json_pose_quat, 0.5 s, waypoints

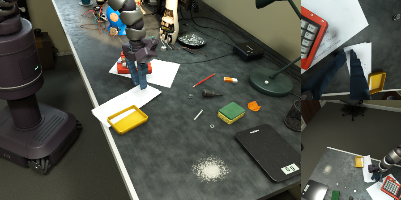R 759 -7 13, 21 -7 -97, 91 -34 22, 17. Camera 1069 -870 713, -23 73 -65, 93 36 8
{"arm": {"position": [0.759, -0.007, 0.013], "rotation": [0.090, 0.816, 0.568, 0.069], "gripper": 0.017}}

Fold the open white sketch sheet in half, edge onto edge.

{"arm": {"position": [0.763, -0.009, 0.016], "rotation": [0.098, 0.815, 0.567, 0.073], "gripper": 0.025}}
